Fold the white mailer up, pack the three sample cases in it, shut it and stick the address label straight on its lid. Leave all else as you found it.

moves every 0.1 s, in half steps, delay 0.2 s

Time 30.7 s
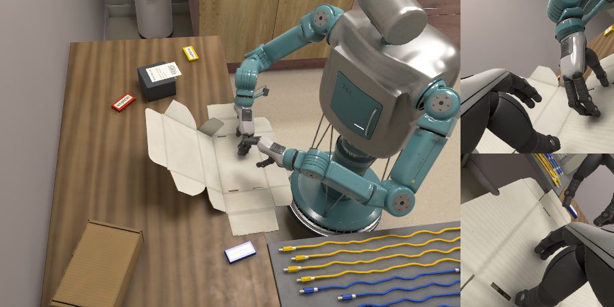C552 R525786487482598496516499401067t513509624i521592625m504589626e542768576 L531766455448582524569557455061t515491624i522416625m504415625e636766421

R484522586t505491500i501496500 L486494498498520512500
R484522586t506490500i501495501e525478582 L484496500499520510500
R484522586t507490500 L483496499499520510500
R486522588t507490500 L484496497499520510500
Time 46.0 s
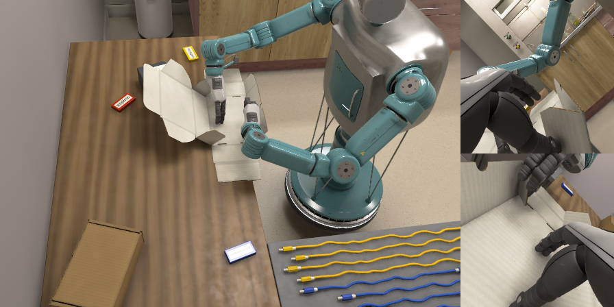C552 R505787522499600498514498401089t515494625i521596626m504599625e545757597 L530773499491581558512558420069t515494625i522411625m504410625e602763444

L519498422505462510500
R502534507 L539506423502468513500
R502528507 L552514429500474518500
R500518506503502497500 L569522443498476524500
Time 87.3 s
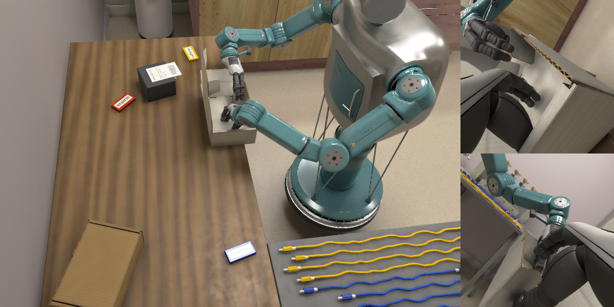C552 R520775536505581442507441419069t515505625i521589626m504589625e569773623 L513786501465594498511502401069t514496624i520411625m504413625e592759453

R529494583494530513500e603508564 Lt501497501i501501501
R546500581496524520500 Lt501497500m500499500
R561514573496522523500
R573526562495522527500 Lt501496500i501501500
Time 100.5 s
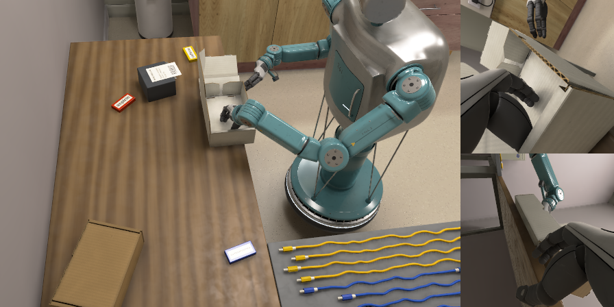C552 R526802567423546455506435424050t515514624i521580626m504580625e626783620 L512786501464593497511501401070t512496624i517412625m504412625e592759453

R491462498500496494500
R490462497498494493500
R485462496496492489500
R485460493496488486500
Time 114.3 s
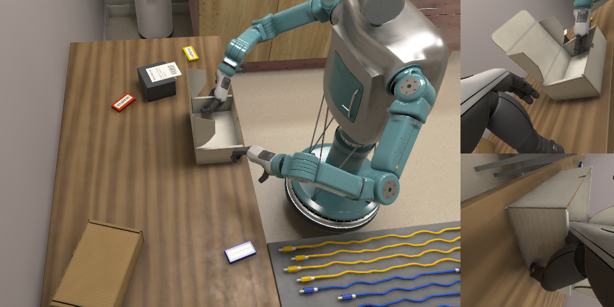C552 R494783528437577503511512401010t516551618i521576626m503576626e548758612 L533758432476596516574528439082t515501624i521405625m504405626e623750417

R546420508496502471500t499464506i500512499m501514499 L587514425489524488500
R551438517488514471500t499465505i500515500m501516500 L587514425489524488500
R555456528479528475500t500472502i500516500m501517500 L587514425489524488500
R546470536477534478500t500481501 L588514428489524488500
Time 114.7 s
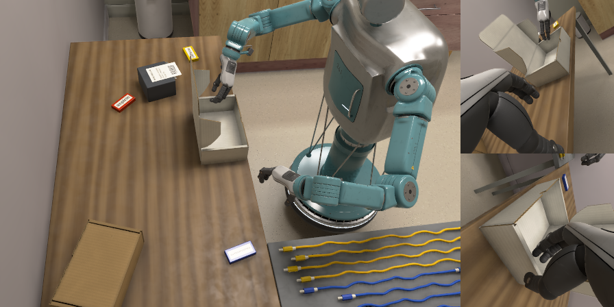C552 R503766529453588501511506401050t515522623i521587625m504588625e544752613 L552760416486598511563517425082t515501624i521405625m504405626e633745412

R533476541477536478500t500489500i500504500m500505500 L586514426489524488500e534460482
R516482553477536478500i500498500m500499500 L586516426488524487500e537448479
R502484565477536478500i500496500m500496500 L582514431489522488500e530456483
R489486575477536478500i500496500m500495500 L552508457494514492500
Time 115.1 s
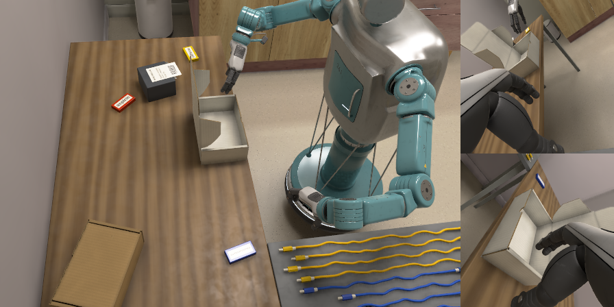C552 R512760536466594496488491401086t515500625i522600626m504601625e548754620 L569763401494600505551508415082t515501624i521405625m504405626e638739409

R478488578477536478500
R474490580478536479500
R476490574480534480500e541496548
R487494544488520487500
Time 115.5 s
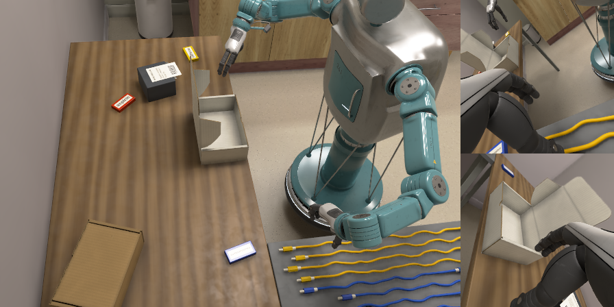C552 R511756553481597484456477413082t515499625i521596626m504596625e559753637 L581765391500600501542501409082t515501624i521405625m504405626e642734407

R496500515
hold
hold
L500500500
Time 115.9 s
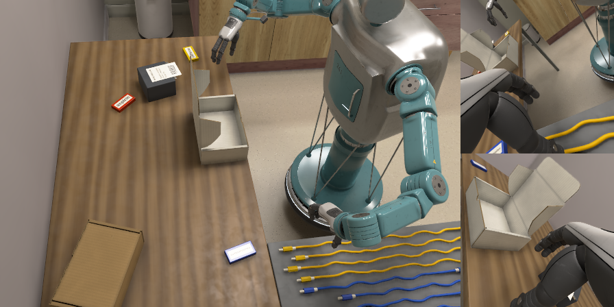C552 R508755561486597479444474421082t515498625i521595626m504596625e563753641 L581765391500600501542500409082t515501624i521405625m504405626e642734407

R498500499500502500500
L501500498
L503498500
hold
hold
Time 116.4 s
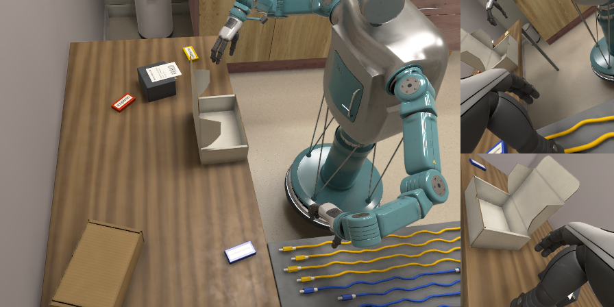C552 R508755561486597479444475421082t515498625i521595626m504596625e563753640 L581765391500600501542500409082t515501624i521405625m504405626e642733407

L500502500
hold
B503499500
B513498499
B526495499
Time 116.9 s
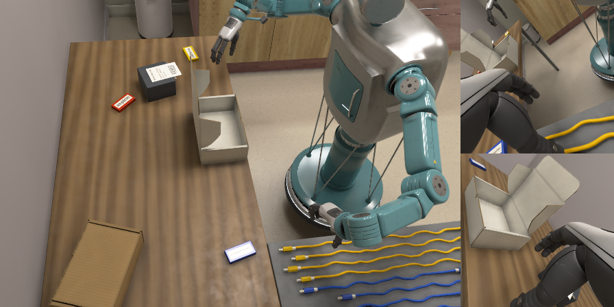C552 R508755561486597479444474421082t515498625i521595626m504596625e563753640 L581764391500600500542500409082t515501624i521405625m504405626e643733407

R496504499 B539493498
B549491498
B555490498
B558489498
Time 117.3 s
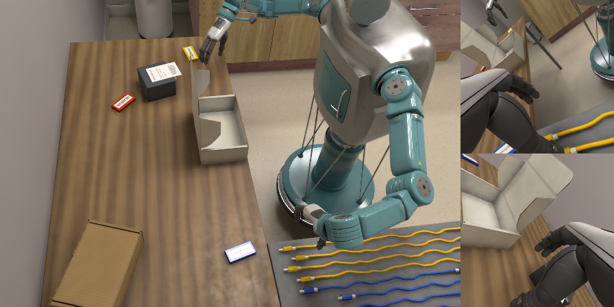C552 R492755559485597479443474422082t515498625i521595626m504596625e547753638 L564764389500600500542500409082t515501624i521405625m504405626e625733404

B558489497
B554490497
B546491498
B537493499
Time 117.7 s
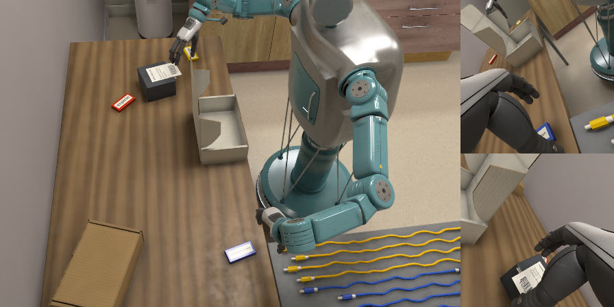C552 R466756556485597479443475422082t515498625i521595626m504596625e522753635 L536765386501600500541500409082t515501624i521405625m504405626e598733400

L503498500499500502500 B525496499
B511498499
hold
hold
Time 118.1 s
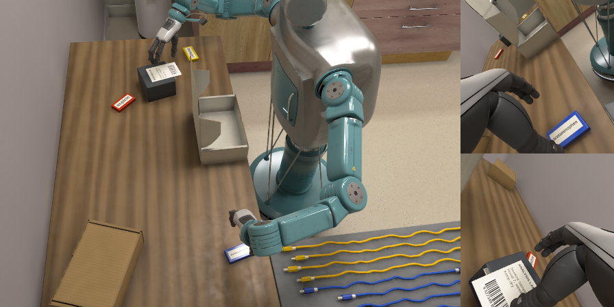C552 R454756555486597479442475422082t515498625i521595626m504596625e511753634 L523765384500600500541500409082t515501624i521405625m504405626e587733399

hold
hold
hold
hold
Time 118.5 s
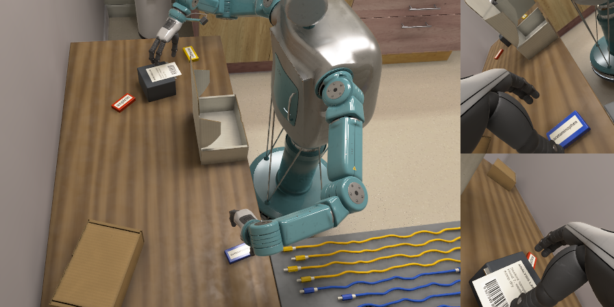C552 R455755555485597479442475422082t515498625i521595626m504596625e510753634 L524765384500600500541500409082t515501624i521405625m504405626e586733399

R480494480501520496500 L495502496
R459488462501542493500 L494502492
R454486458501550493500
R459490465502552491500 L498500499
R458494467502552491500
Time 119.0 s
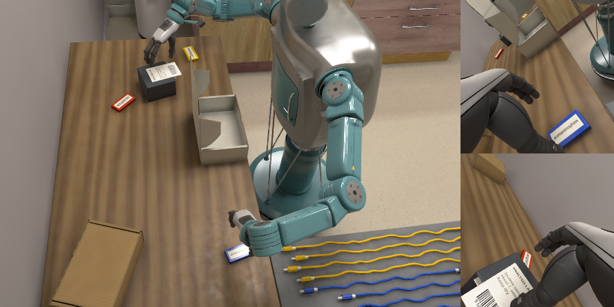C552 R450754551485597482431477432082t515498625i521595626m504596625e505753628 L524765383500600500541500409082t515501624i521405625m504405626e585733399

R450496463502552491500
R447498460502552491500
R446500459502550491500
R447504460502550491500
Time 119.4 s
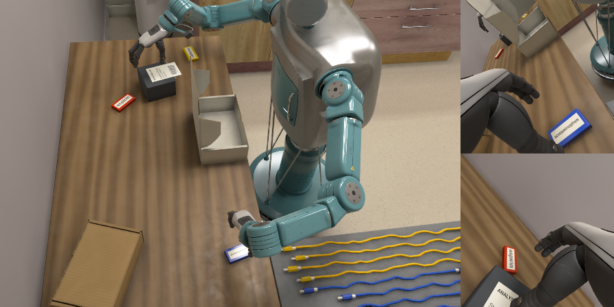C552 R439753543487599490407484468082t515498625i521595626m504596625e492752606 L523765383500600500541500409082t515501624i521405625m504405626e585733399

R453510463502552491500
R458516467502552494500
R461522469502550494500
R464530475502550491500
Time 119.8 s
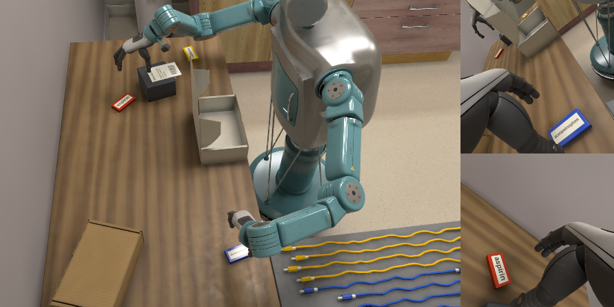C552 R429753536491599495400491501082t515499625i521595626m504596625e487748592 L523765383500600500541500409082t515501624i521405625m504405626e585733399

R465536476501550490500
R465540476501550490500
R470540477502548491500
R483526486501530496500
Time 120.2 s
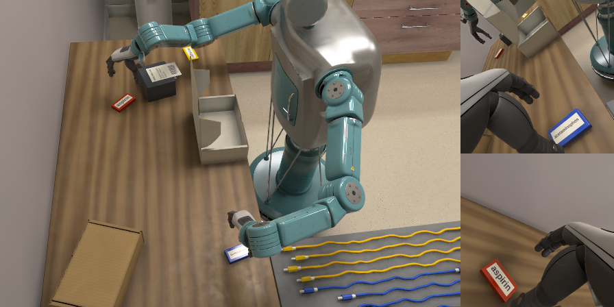C552 R421759530496600499408497538082t515499625i521595626m504596625e485743575 L523765383500600500541500409082t515501624i521405625m504405626e585733399

hold
hold
R499502502
hold
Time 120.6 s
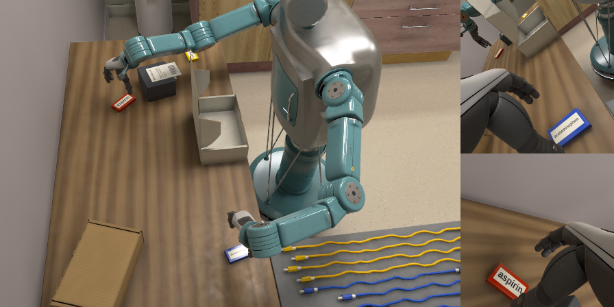C552 R417764527500600500419500559082t515499625i521595626m504596625e486738564 L523765383500600500541500409082t515501624i521405625m504405626e585733399

hold
R502500501
R504498501 L501500498
hold
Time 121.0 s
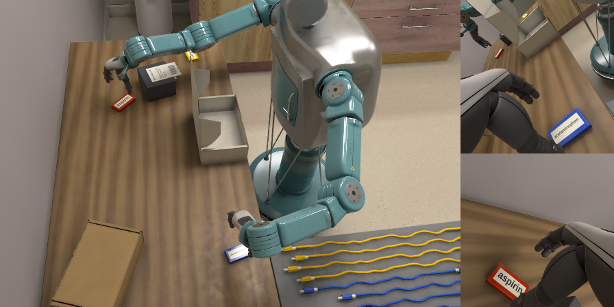C552 R417765527500600500419500558082t515499625i521595626m504596625e486738564 L523765383500600500541500409082t515501624i521405625m504405626e585733399

R502500501
hold
hold
R500544506t500503500i500498500m500496500 L497544503t500495500i500505500m500503500
R501586511t500508500i500492500m500491500 L496586505500502500500t500489500i500510500m500509500
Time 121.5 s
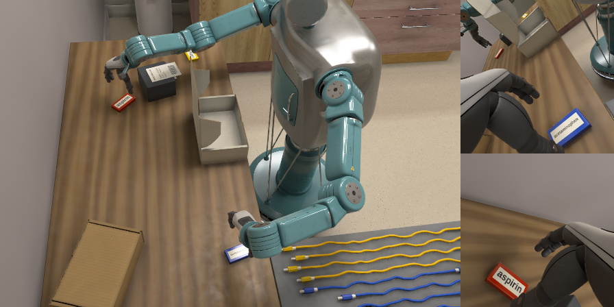C552 R418764527500600500419500558082t515499625i521595626m504596625e486739564 L523765383500600500541500409082t515501624i521405625m504405626e585733399

R501592508t500511500i500490500m500488500 L497592503t500487500i500513500m500512500
R500572503t500510500i500490500m500488500 L499572502t500487500i500512500m500512500
R502552501t500510500i500490500m500488500 L500550500t500488500i500512500m500512500
R500534500502502501500t500510500i500490500m500488500 L500532500t500490500i500512500m500512500
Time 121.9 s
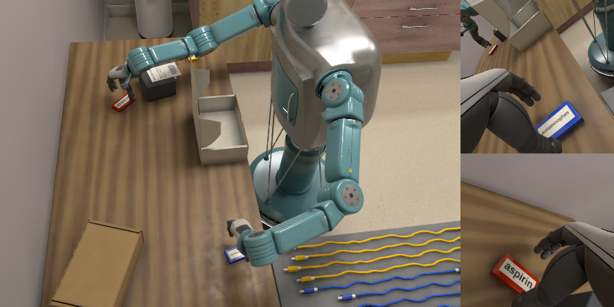C552 R418780529500600500419500558065t515507625i521587626m505586625e489747566 L523780384500600500540500408061t515491624i521416625m504414626e585740401

R501516498t500509500i500489500m500488500 L500516500t500491500i500512500m500513500
R501504498500500500500t500509500i500488500m500493500 Lt500491500i500505500m500506500
Rt500510500i500493500m500495500 Lt500502500i500501500m500501500
Rt500499499i500498499m500499499 Lt500497499i500502499m500501499
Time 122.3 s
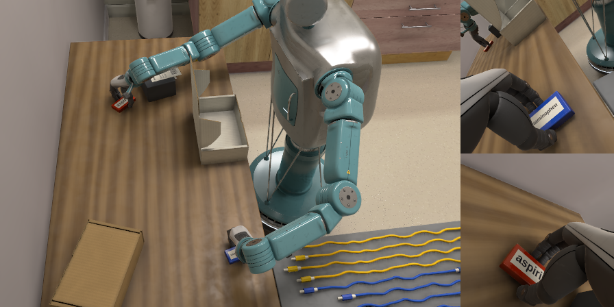C552 R418786529500600500419500559043t515517625i521577626m505574626e490749566 L523786384500600500540500408039t515481624i521427625m504427626e585741401

Rt501504499i500496499m500497499 Lt501492498i500506498m500503498
Rt501508498i499493498m500496498 Lt501488498i500508499m500504499
Rt501513498i499493499m500496499 Li500507499m500503499
Lt501488498i500508499m500504499
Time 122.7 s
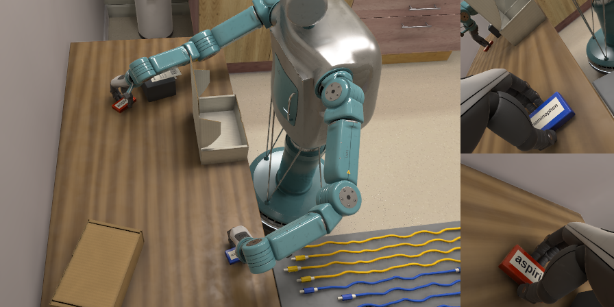C552 R418786529500600500419500559039t515517625i521571626m505571625e490749566 L523786384500600500540500408039t515482624i521429625m504428625e585741401

Rt501513498i500492498m500495499 Lm500505499
hold
Rt500512498
hold
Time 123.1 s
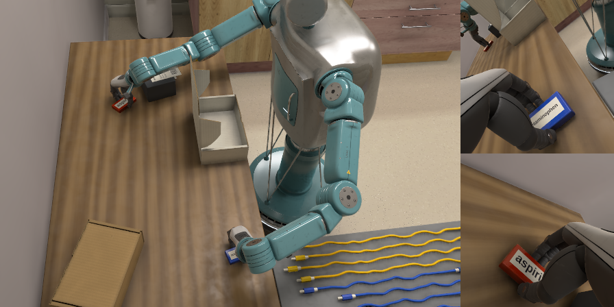C552 R418786529500600500419500559037t515519624i521571626m504571625e490749566 L523786384500600500540500408038t515481624i521429625m504428625e585741401

R500496500 L500498500
R500474500 L500484500
R500448500e488476505 L500466500
R502418501 L500448500
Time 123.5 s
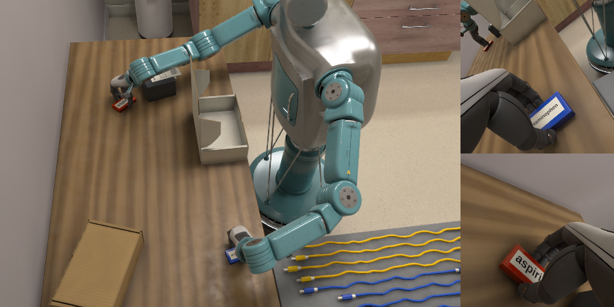C552 R418786529500600500419500559037t515518624i521570625m504570625e489748566 L523786384500600500540500408037t515481624i521429625m504429626e585741401

R508398506500498500500 L500434500
R524394518500486500500 L500422500
R541402529500474500500e478482563 L500420500e495466490
R557426541500468500500e468460612 L499448502e498474493
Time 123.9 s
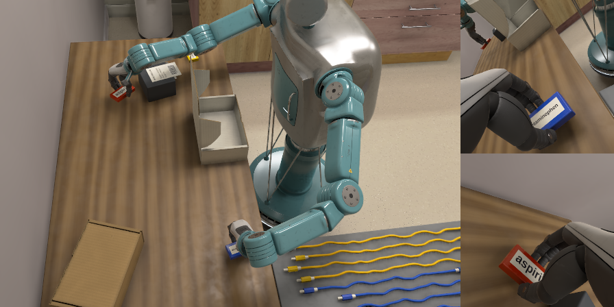C552 R419770529500600500419500558037t515518624i521570625m504570625e487743567 L523776384500600500540500408037t515481624i521429625m504429626e585738400

R571452550501468498500e474446635 L500482500
R589480562501466496500e494462640
R604494572500462497500e515474644
R607506575500462497500e530472644
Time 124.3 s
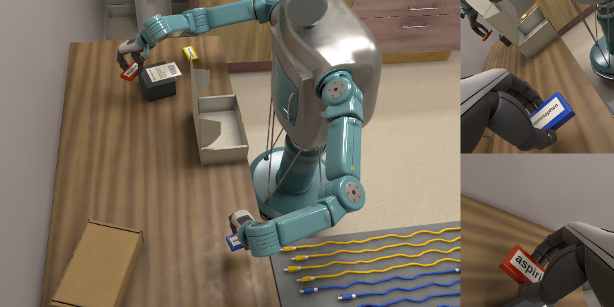C552 R430753538498600500408498539037t515518624i521570625m504570625e482736588 L523765384500600500540500408037t515481624i521429625m504429626e585733399

R598516567501462496500e539462630
R567516544501472496500e533468588
R529508519
hold
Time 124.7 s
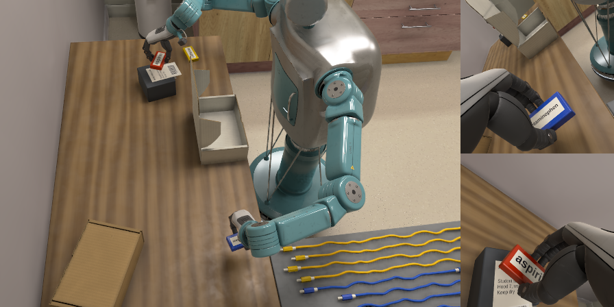C552 R452753552498600500401498512037t515518624i521570625m504570625e487729618 L523765384500600500540500408037t515481624i521429625m504429626e585733399

hold
R500502500498500499500
B495502500
B486507500
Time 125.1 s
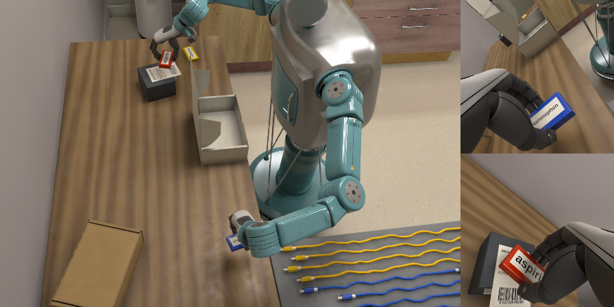C552 R456754555500600500400500507037t515518624i521570625m504570625e490727623 L523765384500600500540500408037t515481624i521429625m504429626e585733399

B474513500
R504496498 B463518500
B455522500
B449524500
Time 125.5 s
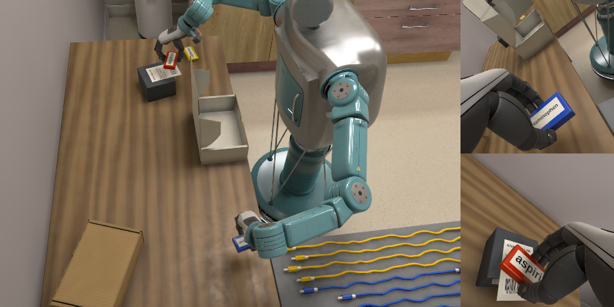C552 R464755554500600500400500507037t515518624i521570625m504570625e501727621 L532765382500600500540500408037t515481624i521429625m504429626e596733397

B447526500
B447526499
B450524499
B456521500
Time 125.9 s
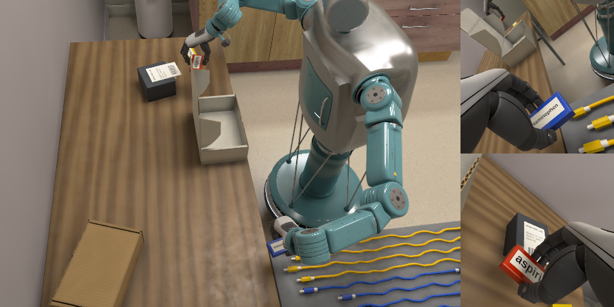C552 R490755550500600500400500507037t515518624i521570625m504570625e527727618 L557765379500600500540500408037t515481624i521429625m504429626e622733394

B465517500
B476512500
B488506500
hold
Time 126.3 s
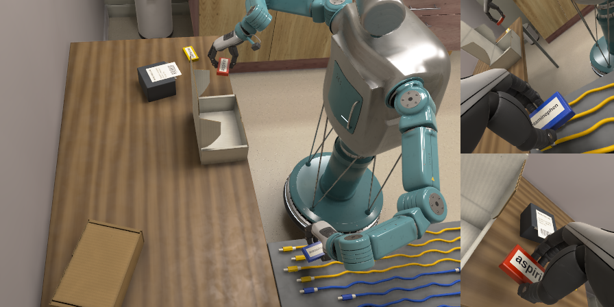C552 R511754548500600500400500507037t515518624i521570625m504570625e545727616 L578765377500600500540500408037t515481624i521429625m504429626e640733391

hold
hold
hold
hold
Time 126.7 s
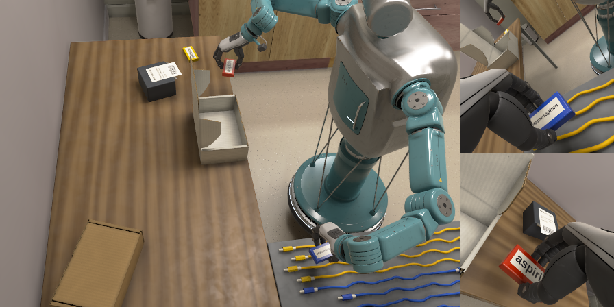C552 R512755548500600500400500507037t515518624i521570625m504570625e546727616 L579765377500600500540500408037t515481624i521429625m504429626e641733391

hold
R515506452500494500500e480492465 L503500503
R531510405500490500500e461476428 L506500502
R536510386500488500500e459464410
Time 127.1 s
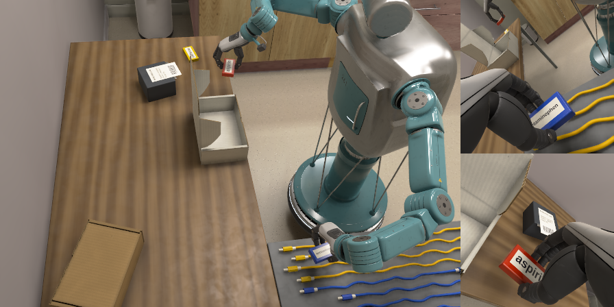C552 R512755547500600500400500507037t515518624i521570625m504570625e544727613 L579765377500600500540500408037t515481624i521429625m504429626e641733391

R533510387500488500500e465460405
R526510386500488500500e472468400 L500500503
R518512386500486500500e482486398
R496512400498486499500e492500414
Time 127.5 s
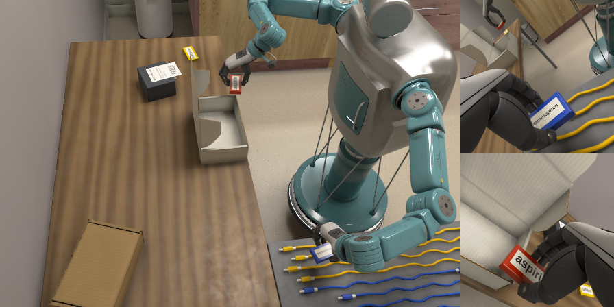C552 R519757525500600500400500499037t515518624i521570625m504570625e538721598 L580765377500600500540500408037t515481624i521429625m504429626e642733391

R471510417498488499500e498504435
R440512431499488502500e500502450
R423512442499488502500e501502462
R443508468499492502500
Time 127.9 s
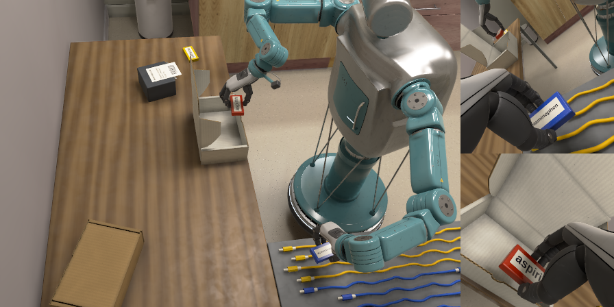C552 R518759503501600501401501489037t515518624i521570625m504570625e535719579 L580765377500600500540500408037t515481624i521429625m504429626e642733391

R477502491
hold
hold
hold
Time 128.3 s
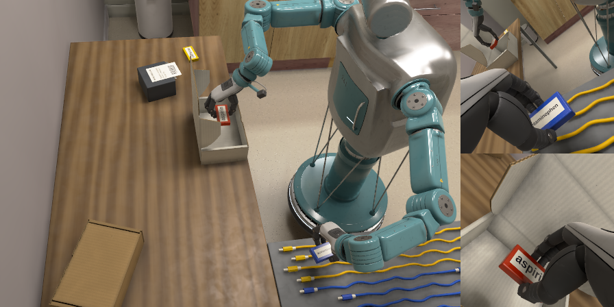C552 R507761495500600501401500484037t515518624i521570625m504570625e535719573 L580765377500600500540500408037t515481624i521429625m504429626e642733391

hold
hold
R499500502 L497500500
hold
hold
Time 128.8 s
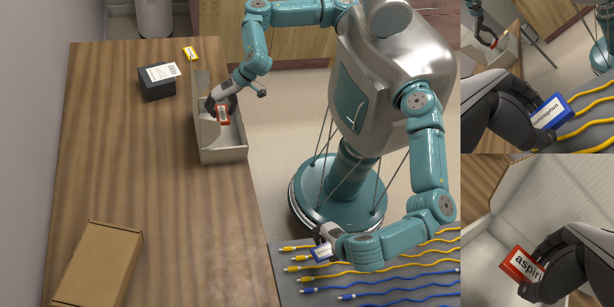C552 R507761496500600500401500484037t515518624i521570625m504570625e535719573 L580765377500600500540500408037t515481624i521429625m504429626e642733391

hold
R497540500
R493584502
R492602504
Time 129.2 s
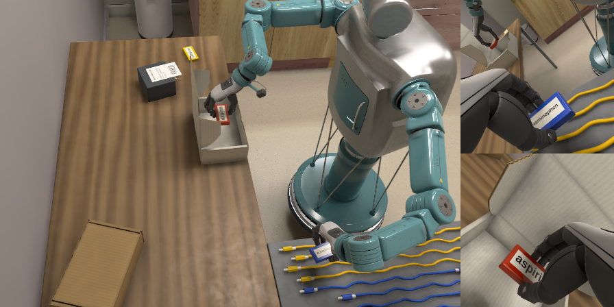C552 R507762495499600500401499484037t515518624i521570625m504570625e535719573 L579765377500600500540500408037t515481624i521429625m504429626e642733391

R495594503e507542504
R499570502
R500542500
R500520500498498499500
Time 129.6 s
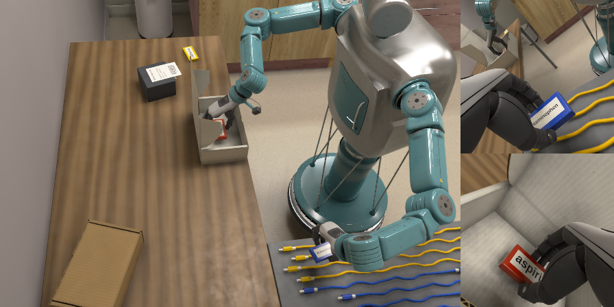C552 R505784496500600500401500484037t515518624i521570625m504570625e537731574 L579765377500600500540500408037t515481624i521429625m504429626e642733391

hold
R500502500500500500500
hold
Rt501509498i500495499m500496499 L495500506500496500500
